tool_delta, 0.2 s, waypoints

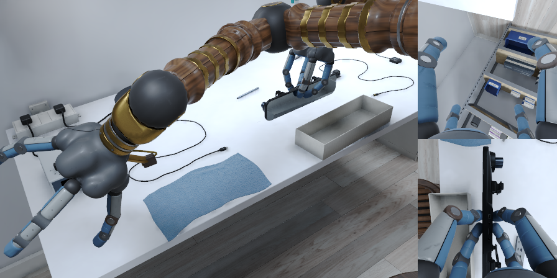R 242 571 1063, -29 94 -18, 17 23 96, 23, tips 0 -22 178, 21 3 178, 3 21 177, -20 -2 177. L -307 432 473, -76 64 1, 64 76 -16, 195, tips 0 110 179, 110 0 179, 0 -110 179, -110 0 179. Camera 712, -5 57 82, 100 8 0

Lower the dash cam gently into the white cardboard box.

R453490488501499499485t501515491i476484485m491480488r521513487 L500500499
